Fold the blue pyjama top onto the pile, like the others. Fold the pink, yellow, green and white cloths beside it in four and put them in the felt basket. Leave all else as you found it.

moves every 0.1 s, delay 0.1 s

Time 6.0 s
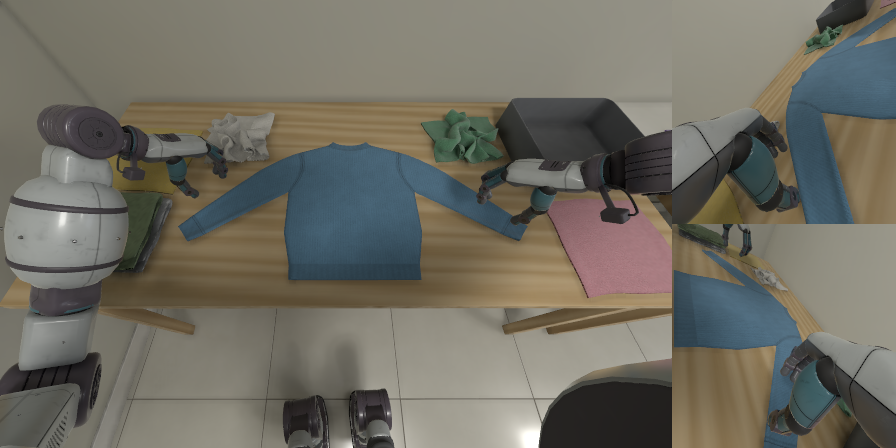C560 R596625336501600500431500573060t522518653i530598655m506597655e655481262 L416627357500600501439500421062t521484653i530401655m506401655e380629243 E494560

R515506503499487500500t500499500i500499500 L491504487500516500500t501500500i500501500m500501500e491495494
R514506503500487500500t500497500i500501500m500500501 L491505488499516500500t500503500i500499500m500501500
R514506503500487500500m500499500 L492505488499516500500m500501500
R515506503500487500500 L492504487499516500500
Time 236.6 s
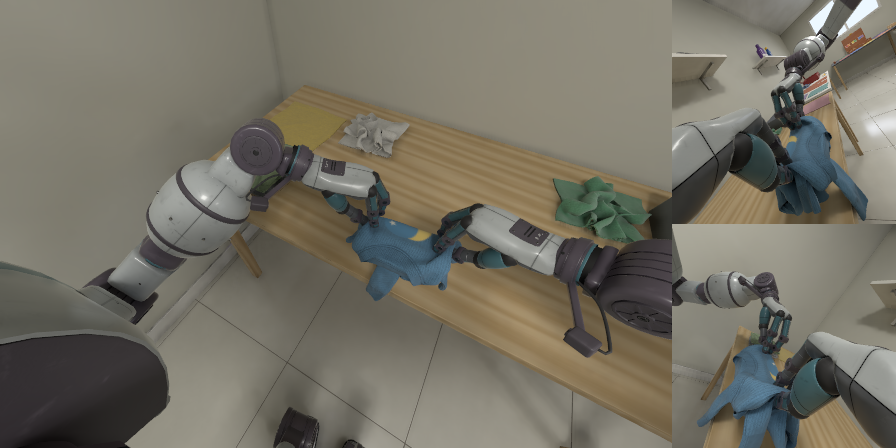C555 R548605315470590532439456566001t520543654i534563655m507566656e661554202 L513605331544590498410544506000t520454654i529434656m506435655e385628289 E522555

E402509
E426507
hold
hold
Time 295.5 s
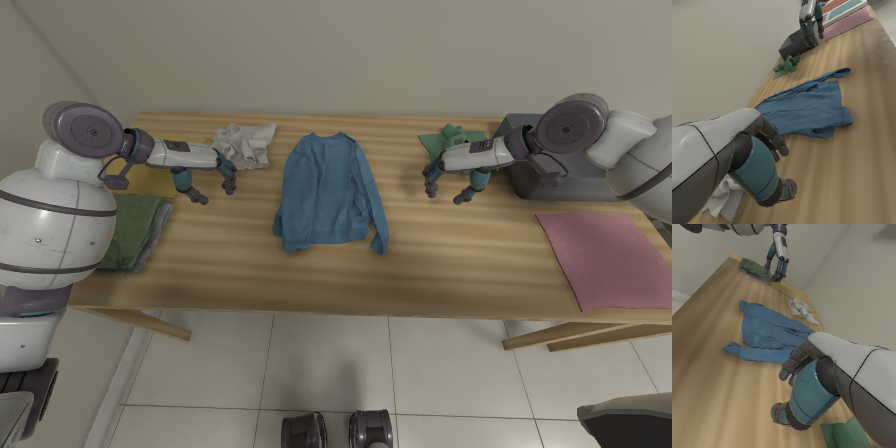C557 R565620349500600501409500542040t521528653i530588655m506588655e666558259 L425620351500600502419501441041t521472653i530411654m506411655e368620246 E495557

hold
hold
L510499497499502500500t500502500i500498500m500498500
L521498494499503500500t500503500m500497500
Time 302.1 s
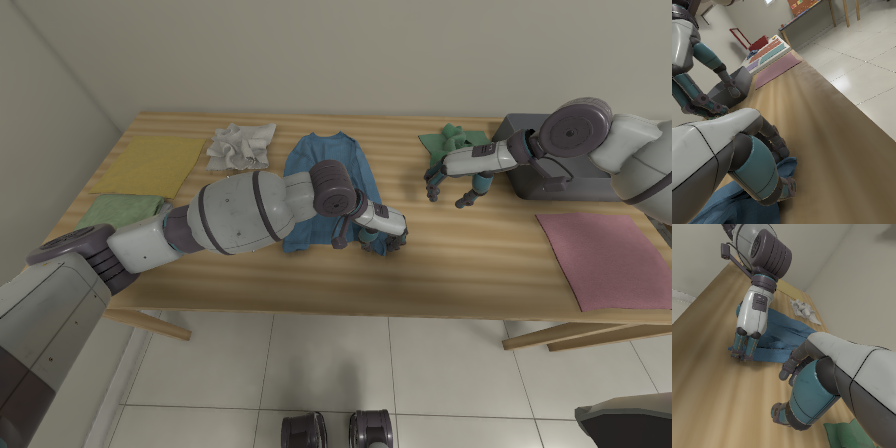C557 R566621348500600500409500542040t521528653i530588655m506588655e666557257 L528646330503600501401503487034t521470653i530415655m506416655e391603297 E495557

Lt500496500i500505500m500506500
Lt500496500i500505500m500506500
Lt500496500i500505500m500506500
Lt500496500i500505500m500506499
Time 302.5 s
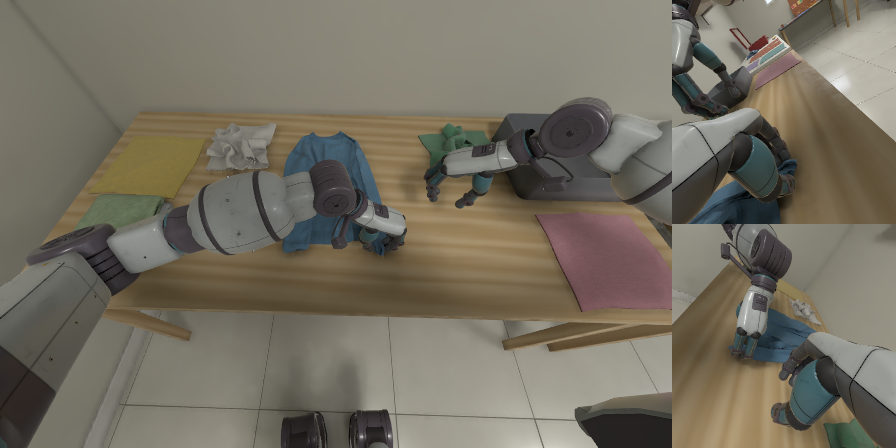C557 R566621348500600500409500542040t521528653i530588655m506588655e666557257 L528646330503600501401503487022t522465653i530421655m506423655e391603297 E495557

Lt500496500i500505500m500506499
Lt500496500i500505500m500506500
Lt500496500i500505500
Lt500495500i500505500m500505500
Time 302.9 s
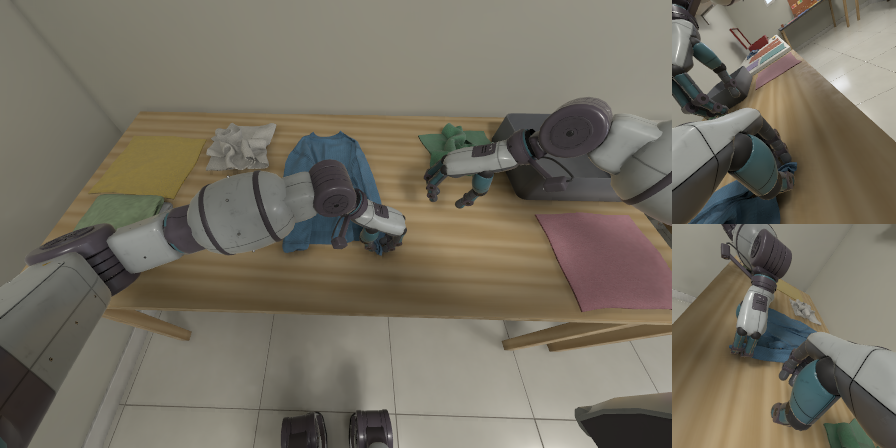C557 R566621348500600500409500542040t521528653i530588655m506588655e666557257 L528646330503600501401503487011t522461653i530427655m506430655e391603297 E495557

Lt500495500i500505500m500506500
Lt500495500i500506500
Lt500495500i500506500m500505500
Lt499495500i500506500m500504500
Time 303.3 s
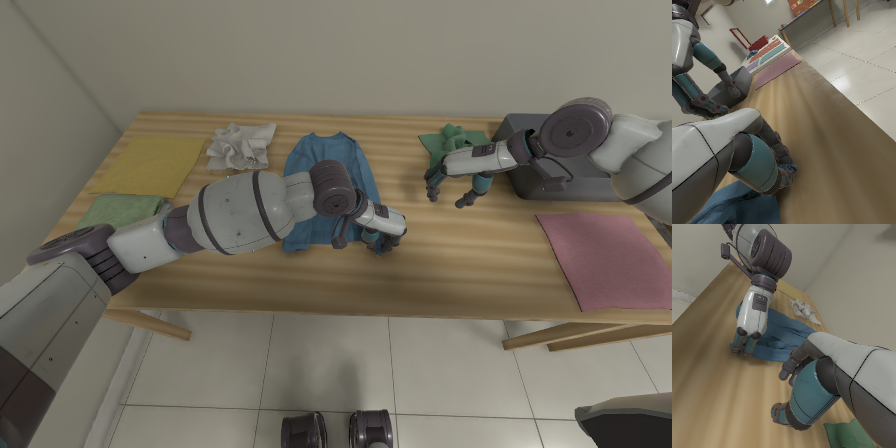C557 R566621348500600500409500542040t521528653i530588655m506588655e666557257 L528646330503600501401503487001t522456654i530433655m506436655e391603297 E495557

Lt500493499i500506498m500504499
Lt500496499i500504499m500502499
Lt501484495i499510496m500506497
Lt502473490i499516493m501509495
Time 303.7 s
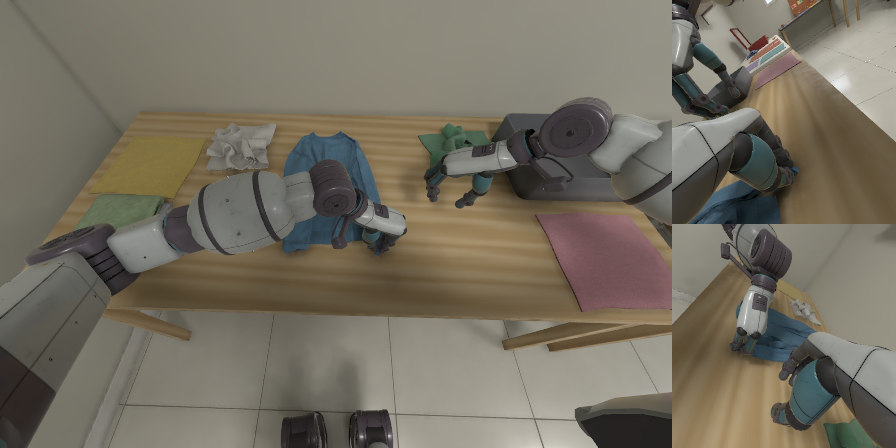C557 R566621348500600500409500542040t521528653i530588655m506588655e666557257 L528646330503600501401503487000t521457654i530437655m506438655e391603297 E495557

Lt504467487i498522490m501511494
hold
Li496520491
Li497520491
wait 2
L501500500
hold
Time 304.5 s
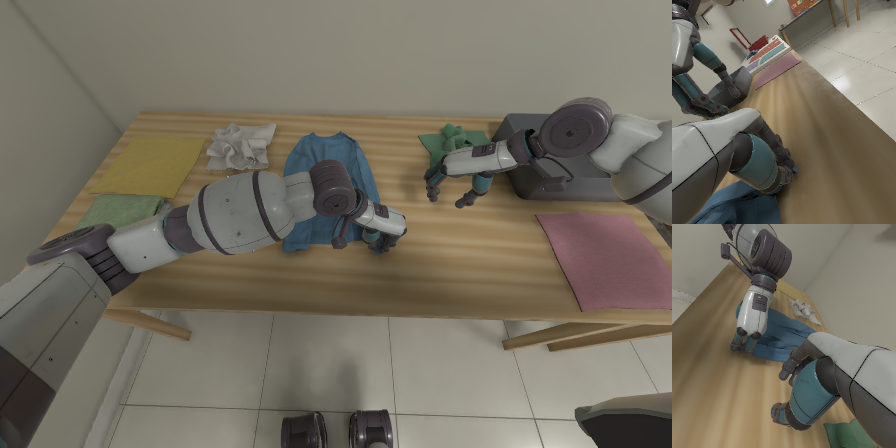C557 R566621348500600500409500542040t521528653i530588655m506588655e666557257 L528646330503600501401503487000t521454654i532438655m506439655e391603297 E495557

hold
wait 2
L501500501
hold
hold
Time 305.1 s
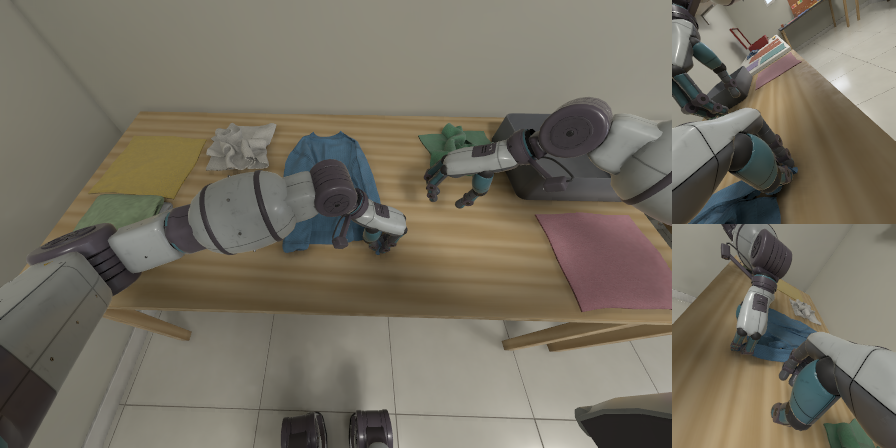C557 R566621348500600500409500542040t521528653i530588655m506588655e667557257 L529646330503600501401503487000t520454654i532438655m506439655e392603297 E495557

hold
hold
hold
L501500500
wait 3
L499494501
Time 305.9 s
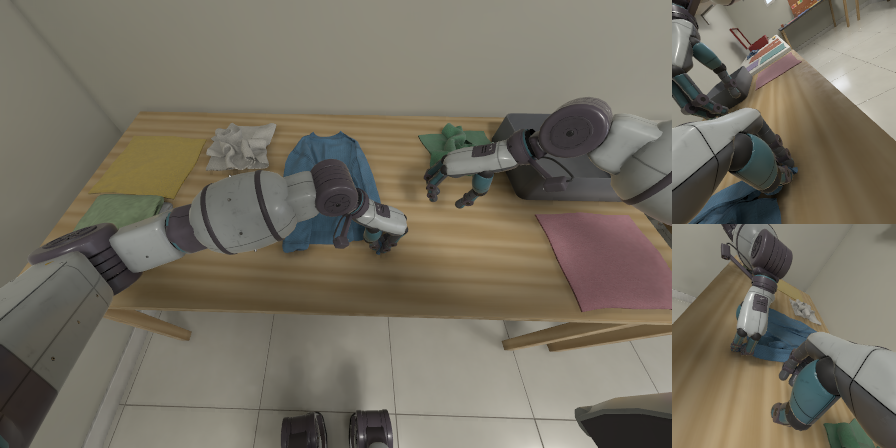C557 R566621348500600500409500542040t521528653i530588655m506588655e666557257 L529646330503600500401503487000t520454654i532438655m506439655e392603297 E495557

L498487502e497491505
L496479503e495487507
L494475504
L492475506
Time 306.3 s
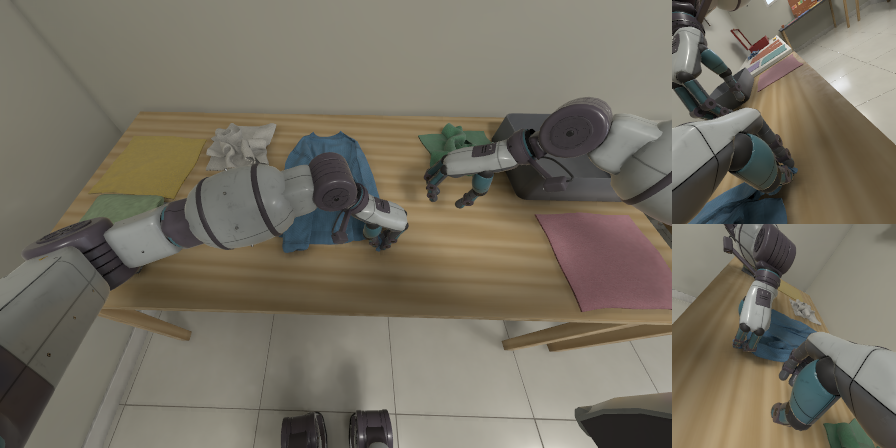C557 R566621348500600500409500542040t521528653i530588655m506588655e666557257 L528641330503600501401503487000t520454654i532438655m506439655e391600299 E495557

L491476507
L490477508500499500500
L488479508500498501500
L486479508500497501500
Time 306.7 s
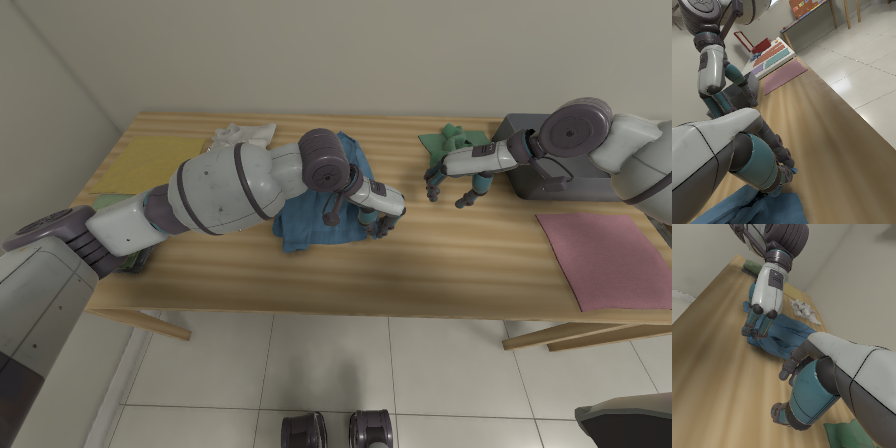C557 R566621348500600500409500542040t521528653i530588655m506588655e666557257 L524631333503600501401504486000t520454654i532438655m506439655e388595301 E495557

L483478510499496501500
L481480510499496501500
L479481511500496501500
L478483511500496501500
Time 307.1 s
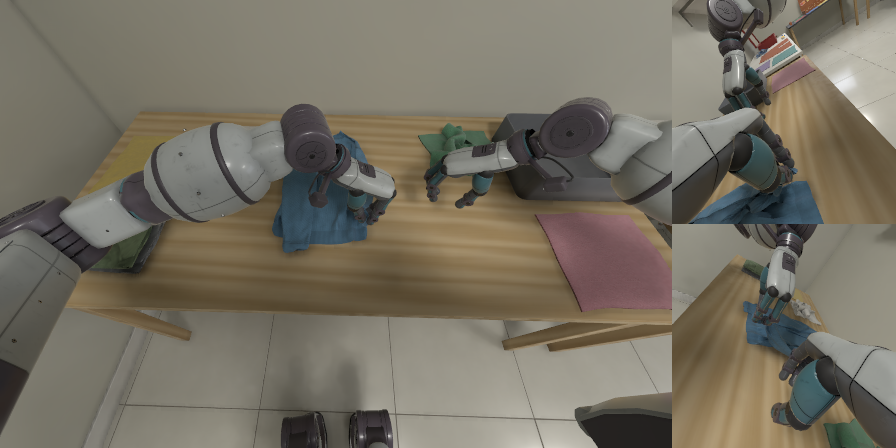C557 R566621348500600500409500542040t521528653i530588655m506588655e666557257 L517622337502600500402502481000t520454654i532438655m506439655e383589301 E495557

L477486511500496501500
L477490511500496501500e484487495
L477493511499496501500
L477496510499496501500
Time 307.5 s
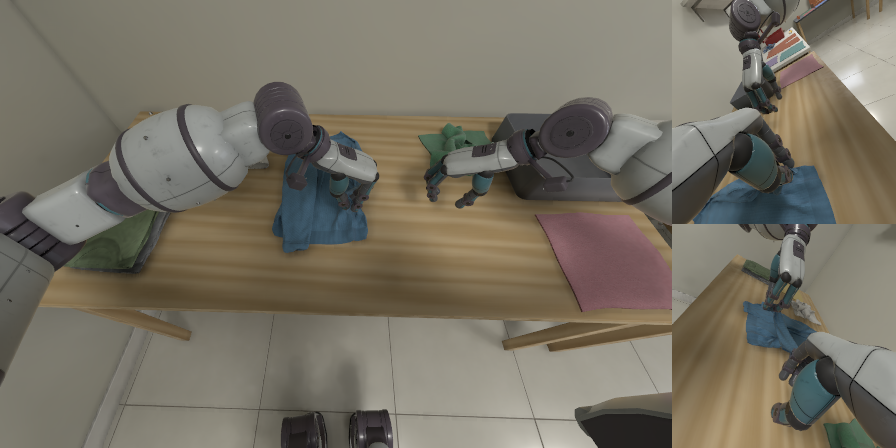C557 R566621348500600500409500542040t521528653i530588655m506588655e667557257 L507616342501600501403501476000t520454654i532438655m506439655e377584299 E495557

L477499510500496501500
L476500510500496501500
L475500510500496500500
L474500509500496500500
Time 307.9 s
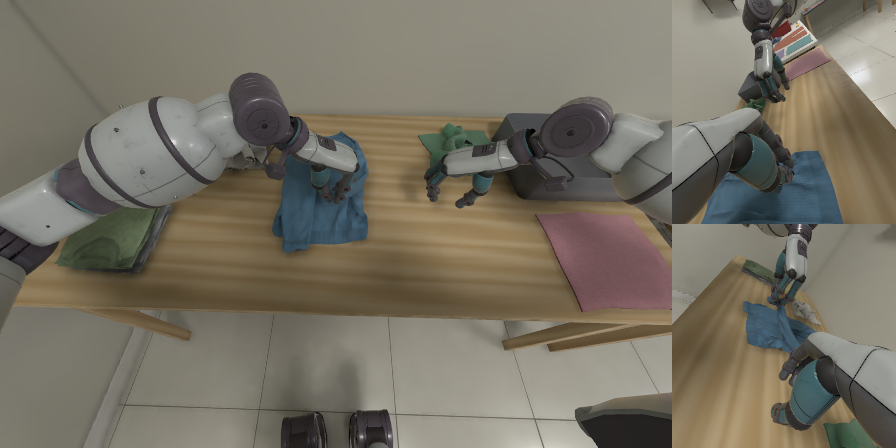C557 R566621348500600500409500542040t521528653i530588655m506588655e667557257 L497615346500600500405500470000t520454654i532438655m506439655e370581294 E495557

L474501509500495500500
L474500509500495500500
L473500509500496501500
L473500509500496501500
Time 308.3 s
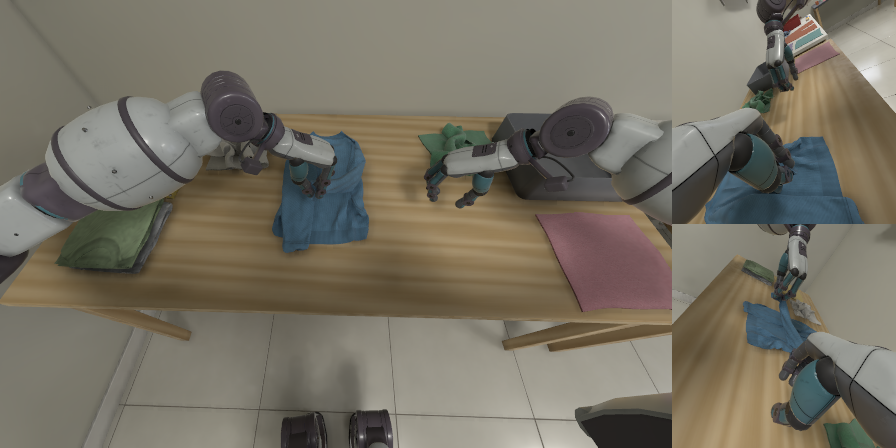C557 R566621348500600500409500542040t521528653i530588655m506588655e667557257 L486615350500600500407500463000t520454654i532438655m506439655e363580288 E495557

L473500509500496500500e485491486
L473500509500496500500
L473500509500495500500
L474501508500495500500
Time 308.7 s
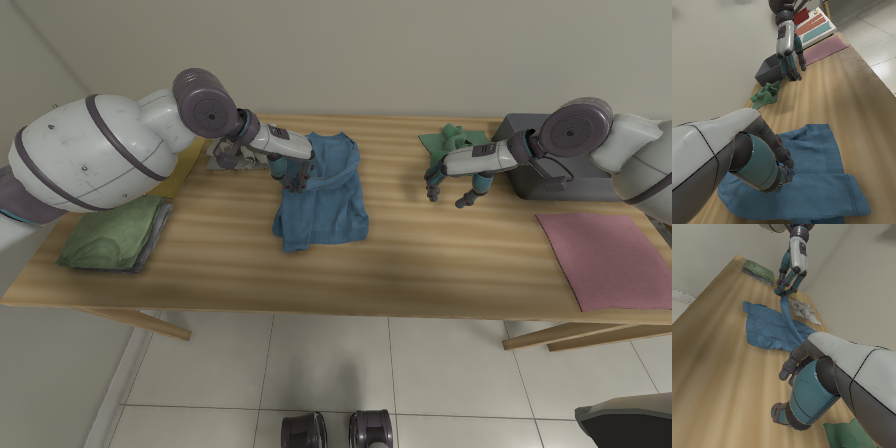C557 R566621348500600500409500542040t521528653i530588655m506588655e667557257 L474615354500600500409500458000t520454654i532438655m506439655e357577282 E495557

L475500508500496500500
L476502508500496500500
L475504508500495501500
L475506508500495501500
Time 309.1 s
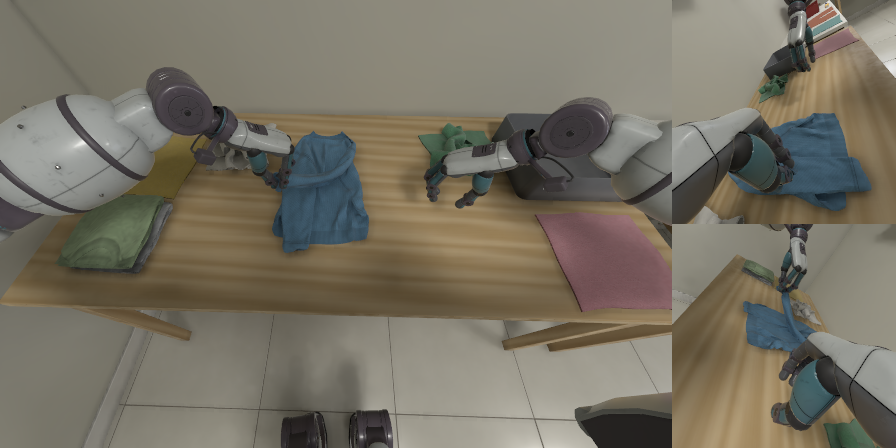C557 R566621348500600500409500542040t521528653i530588655m506588655e667557257 L463615357500600500412500452000t520454654i532438655m506439655e352575276 E495557

L475508508501495500500
L475511507501495500500
L475512507500495500500e491496487
L475512507500495500500e491495488
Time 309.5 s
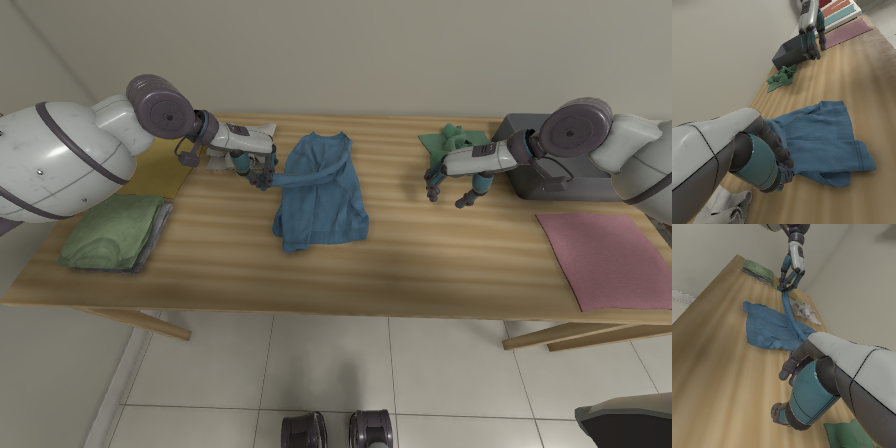C557 R566621348500600500409500542040t521528653i530588655m506588655e667557257 L453619361500600500416500446000t520454654i532438655m506439655e348574270 E495557

L476513507500495500500
L481511505500496500500
L486507504
L493504502500499501500
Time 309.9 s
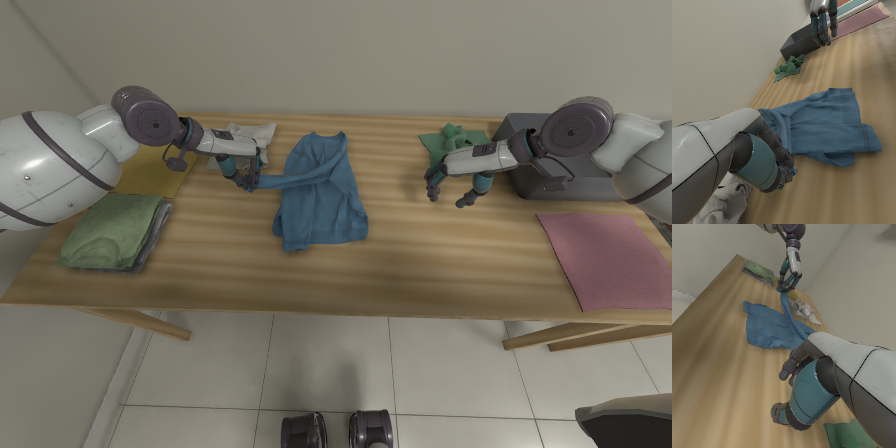C557 R566621348500600500409500542040t521528653i530588655m506588655e667557257 L443623363500600500420500440000t520454654i532438655m506439655e345573265 E495557

hold
hold
hold
hold
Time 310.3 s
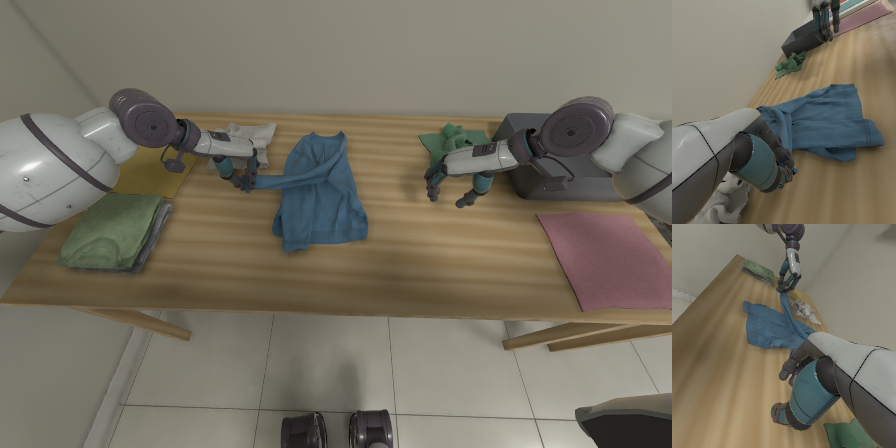C557 R566621348500600500409500542040t521528653i530588655m506588655e666557257 L441625364500600500420500439000t520454654i532438655m506439655e345573264 E495557

hold
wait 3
R493503500500498500500t500498500i500502500m500502500
R485506500500496500500
R476509499500494500500t500498500i500502500m500502500
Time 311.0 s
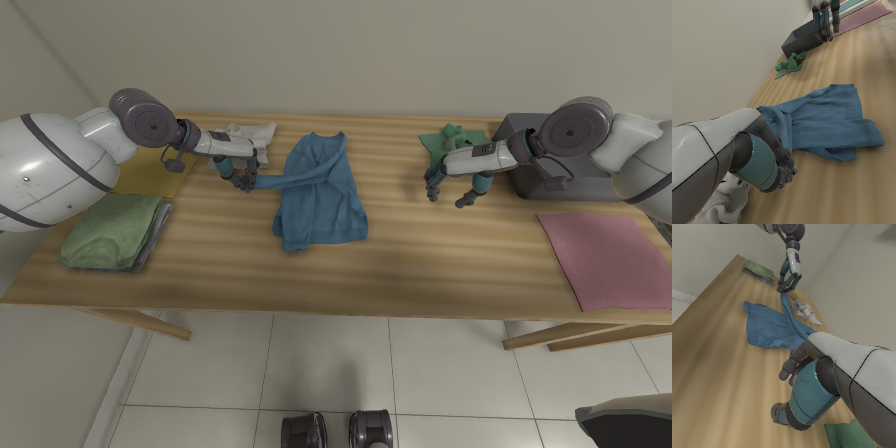C557 R565621348500600500409500541041t521527653i530589655m506589655e666558258 L441624364499600500420500439000t520454654i532438655m506439655e345573265 E495557

R470510499500493500500
R466512499500492500500
R466512499500491500500
R466512498500491500500
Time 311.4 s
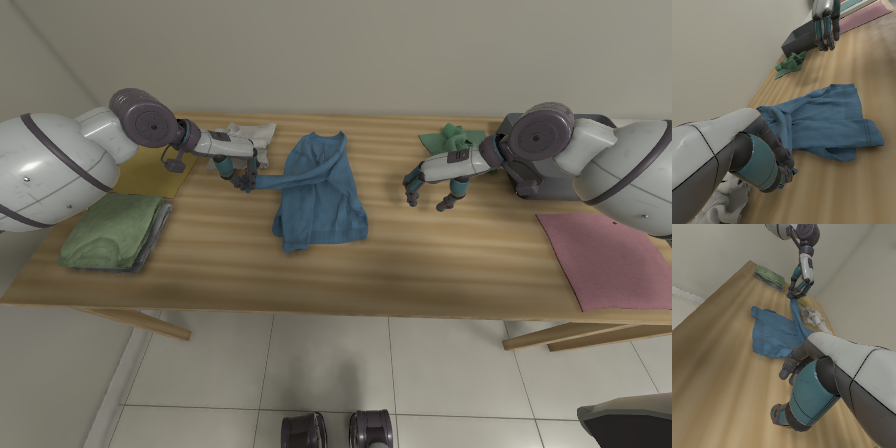C557 R553625347500600500405500531045t521526653i530590655m506591655e661568266 L441624364499600500420499439000t520454654i532438655m506439655e345573265 E495557

R466512499500491500500
R466512499500492500500
R466512499500492500500e479520522 L499500500500500499500
R466512498500491500500e479518522
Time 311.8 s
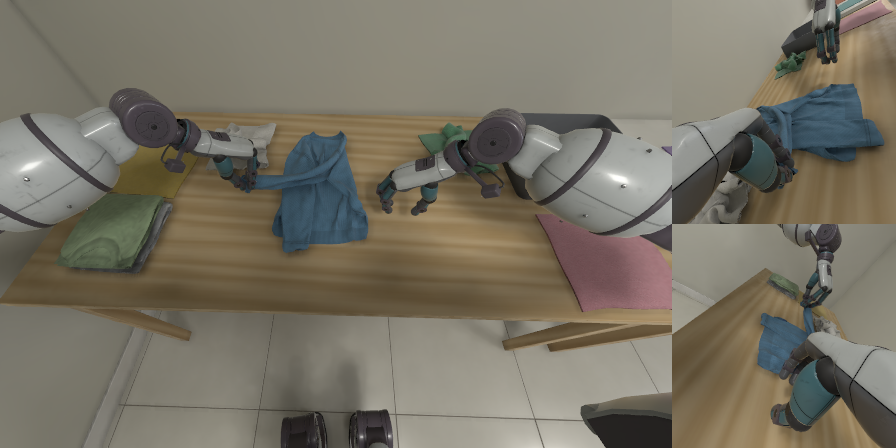C557 R538630347500600500402500519045t521526653i530590655m506591655e652580275 L441624364499600500420499439000t520454654i532438655m506439655e345573265 E495557

R468511499500492500500
R474510498500493500500
R481507499500495500500
R490503500
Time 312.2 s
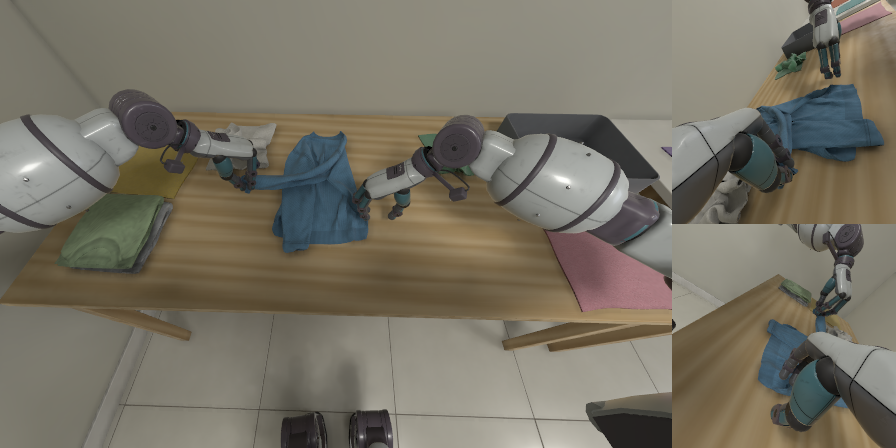C557 R525636346500600500400500507045t521526653i530590655m506591655e643587284 L441625364500600500420500440000t520454654i532438655m506439655e345573264 E495557

hold
hold
hold
R498502500500500501500
